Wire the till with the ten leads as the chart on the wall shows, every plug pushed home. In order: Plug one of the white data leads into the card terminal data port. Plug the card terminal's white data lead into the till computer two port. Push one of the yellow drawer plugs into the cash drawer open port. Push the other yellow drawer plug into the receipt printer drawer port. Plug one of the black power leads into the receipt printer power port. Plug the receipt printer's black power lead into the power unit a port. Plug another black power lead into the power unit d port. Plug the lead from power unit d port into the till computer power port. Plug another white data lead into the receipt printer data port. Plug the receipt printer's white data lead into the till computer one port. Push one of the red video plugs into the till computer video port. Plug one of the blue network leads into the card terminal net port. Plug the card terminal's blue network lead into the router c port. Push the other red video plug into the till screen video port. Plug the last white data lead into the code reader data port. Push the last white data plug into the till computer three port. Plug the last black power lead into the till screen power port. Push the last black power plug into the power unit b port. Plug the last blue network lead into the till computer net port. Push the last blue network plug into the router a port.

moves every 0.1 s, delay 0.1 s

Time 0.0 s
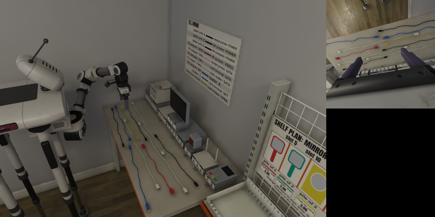C534 R444680536499600500460499592110e375658581

hold
R500498500
R500493500e500493500
R500485500e500484500
R500477500e500477500
R500473500e501475499
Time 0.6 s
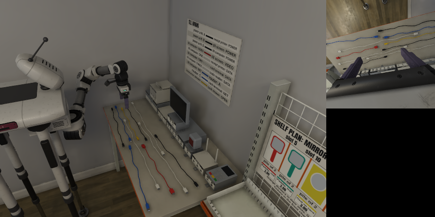C534 R444675536500600500460499592110e375652581

R500472500e501475499
R500475500e501476499
R500477500e500478500
R500479500e500479500
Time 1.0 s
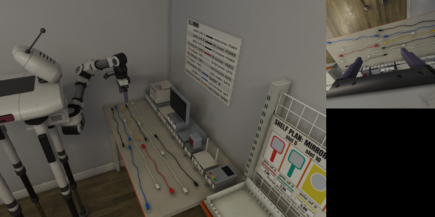C534 R444665536500600500460499592110e375643580

R500479500e500479500
R500479500e500479500
R500479500e500479500
R500479500e500479500
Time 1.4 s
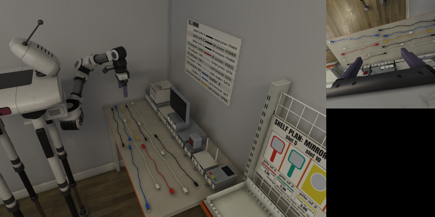C534 R444656536500600500460499592110e375634580

R500480500e500479501
R500484500e499480502
R500491500e499487502
hold
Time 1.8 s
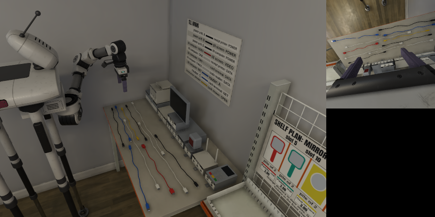C534 R444649536500600500460499592110e375626581

hold
hold
hold
hold
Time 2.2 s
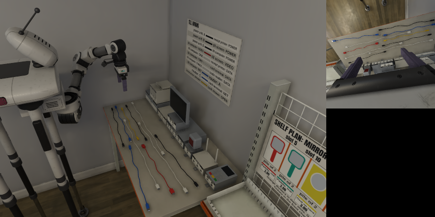C534 R444648536500600500460499592110e375627581

hold
Re507507504
Re511511506
hold
hold
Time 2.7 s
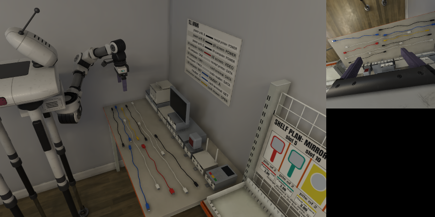C534 R444648536500600500460499592110e377629582

hold
hold
B502495500
B504486500
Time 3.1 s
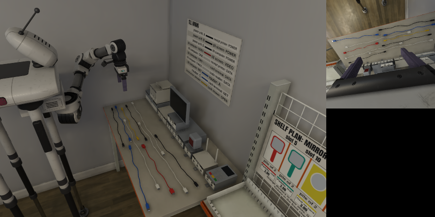C534 R444648536500600500460499592110e378629582

B507476501
B509470501
B509469501
B508474501
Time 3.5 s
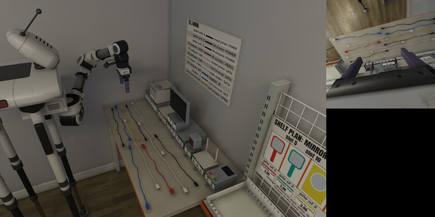C534 R451648528500600501460499592110e385629574

B505484501
hold
hold
hold
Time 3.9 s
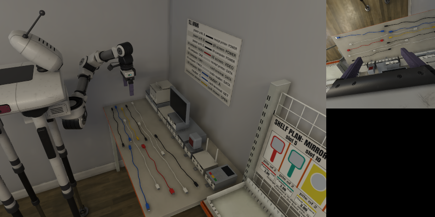C534 R455648524499600501460499591110e387629571

hold
hold
hold
hold
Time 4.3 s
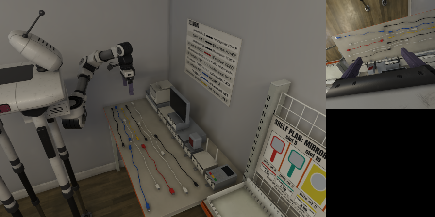C534 R455648524500600501460499591110e387629571

hold
R501501499499500500500
R502503497498499499500
R504505494496498499500
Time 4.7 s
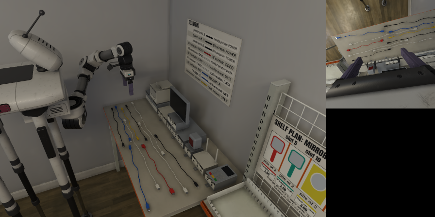C534 R455649524500600500460500591110e387630571

R505507491494496498500e497503502
R507508489491495498500e495503502
R508509487489494497500e494505503
R510510484487493496500e495507504
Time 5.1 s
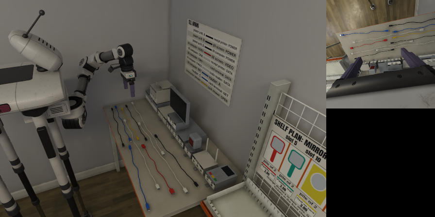C534 R457652520502599490455510589110e386631572

R512511481486492496500e494508505
R513510479483490497500e494509505
R514508476481489497500e493511506
R515507475479487497500e492512506
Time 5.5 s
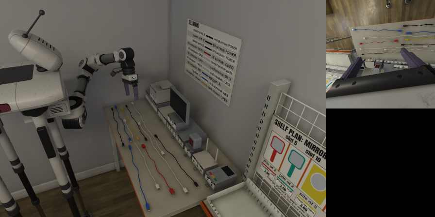C534 R462656512509595470445530578110e384635574

R516504474477485497500e491513506
R518501475474484499500e490515507
R519497476472482500500e490516507
R521494478471481501500e489516507
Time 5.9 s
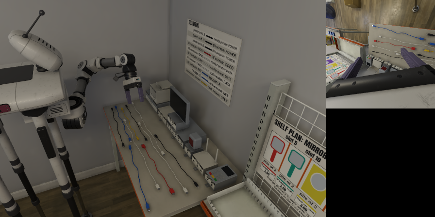C534 R468657502520581444432553551110e380640576

R522490481469479501500e487518507
R524487485467478502500e487518506
R525484492465477504500e486519506
R526482499463476506500e486519505
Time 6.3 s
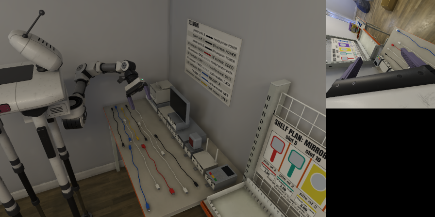C534 R477653494538552424422562504110e375647579

R527481507462475507500e485521505
R527482516461474507500e485522504
R527484525460474508500e485523504
R526487534459474509500
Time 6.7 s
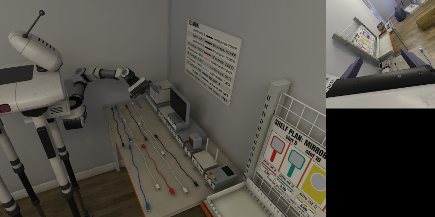C534 R488646498562516423425540447110e369655580

R524493543458474509500
R520500550458473509500
R516508556459473510500
R511516560459473510500
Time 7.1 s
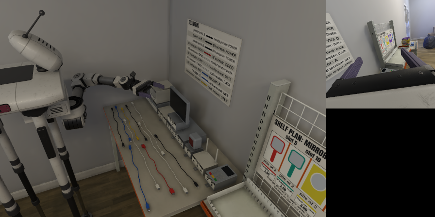C534 R498644515586489450449489414110e363664581

R505524562460472510500
R500534561458473511500e488519498
R500546557450475514500
R500561550441476515500e504519502
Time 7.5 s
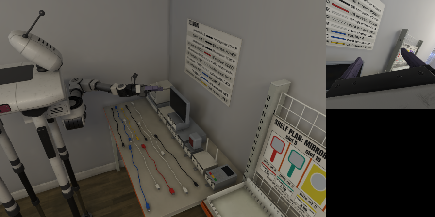C534 R500655539599487494487435425110e359673581

R497574541439475517500e509516502
R492579528442475517500e510513503
R495574509445479516500e519511504
R502563492449484514500e526507505
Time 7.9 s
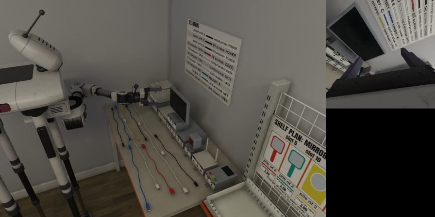C534 R498684554595520525521402499110e363680582

R507554481453487513500e531503505
R505548475456487513500e533502503
R502543472460486513500e530501503
R499539471464486513500e528503501
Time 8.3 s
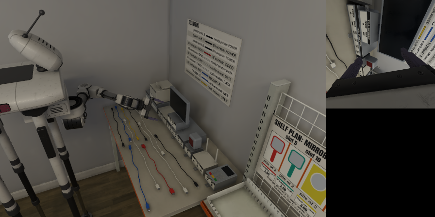C534 R500705546583552519531428562110e375682583

R496535472469486514500e525503501
R494530473473486514500e524503500
R493527474476487514500e522500500
R493523476479488513500e520501499
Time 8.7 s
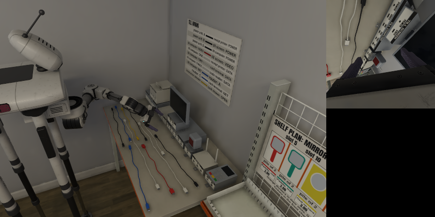C534 R498719535568573507526467591110e384683583

R492519478483490512500e515502500
R492514482487491510500e513502499
R493512485489492508500e510502499
R494509488492494507500e509501499
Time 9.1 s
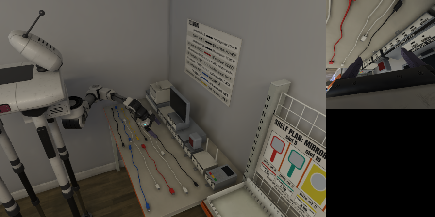C534 R494726527555583499515492598110e390684583

R496507491494496505500e505501500
R498503495497498503500
hold
R500500499
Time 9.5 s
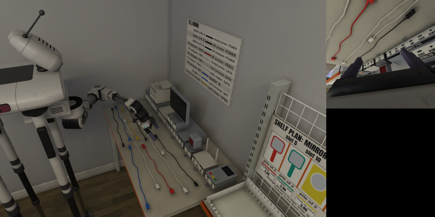C534 R493729524550587495510500599110e392684583

hold
hold
hold
R501506499500508501460
R502512498500515501460
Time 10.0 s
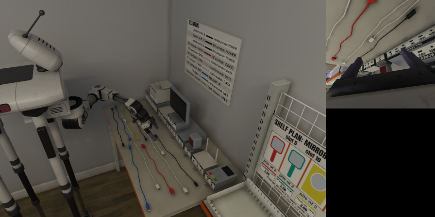C534 R493729523549587494514500599110e392684583

R503516497500519501460
R502516496500520501460
R502516496500520502462
R503515497500520502500e505501499
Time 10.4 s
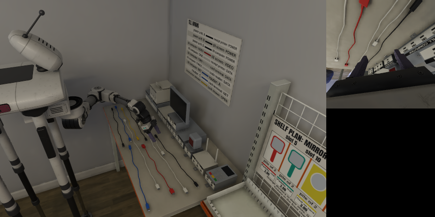C534 R494736522544588481540500592070e391688583

R503515496501520502500
R503515496501520501500
R504515495501520501500
R506514496501520501500
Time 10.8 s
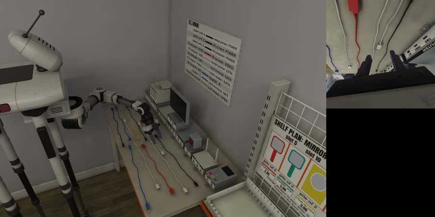C534 R495742520535589470564500577052e394689582

R507513496501520501500
R507513496501520501500
R507512495501520501500e520503495
R508511495502519501500
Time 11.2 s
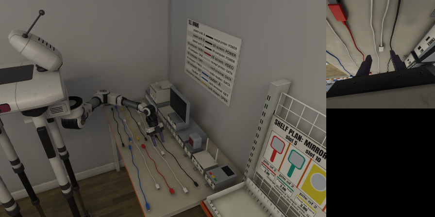C534 R498747518524590463583501556052e401692580

R508509496502517501500
R507507496501514500500
R504503498500508500500
hold
